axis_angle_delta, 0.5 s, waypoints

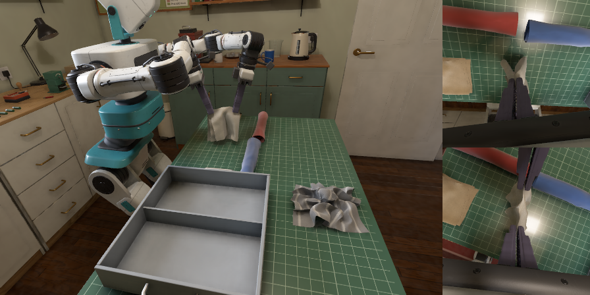R 373 0 150, 30 6 -95, 19 -98 0, 4. L 474 17 150, -26 -5 -97, 19 -98 0, 3. Base. Camera 589 -904 508, -17 85 -50, 98 17 -5

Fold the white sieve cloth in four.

right position: 2.5 0.2 0.6; rotation: 0.01 0.00 1.00 20.9; gripper: 0.5
left position: 1.1 3.5 0.6; rotation: 0.01 0.00 1.00 20.3; gripper: 0.4
base: 0.0 0.0 0.0
